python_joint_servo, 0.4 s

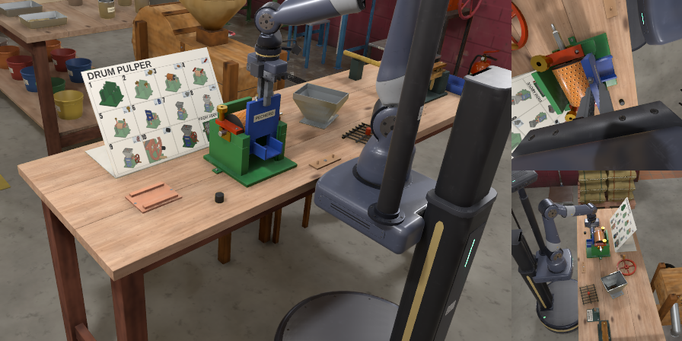R joints -32 12 99 0 69 123, 358 184 218, 0 0 -100, -100 2 0, 12. Torso joints 531. Base. Camera -574 1116 775, 61 -60 -51, -68 -74 6
arm.servo_j([-0.552, 0.210, 1.725, 0.000, 1.205, 2.140])
arm.gripper.move(0.012)
torso.move(0.531)
base.move(0.000, 0.000, 0.000)

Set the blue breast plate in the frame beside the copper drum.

arm.servo_j([-0.551, 0.266, 1.790, 0.001, 1.088, 2.139])
arm.gripper.move(0.000)
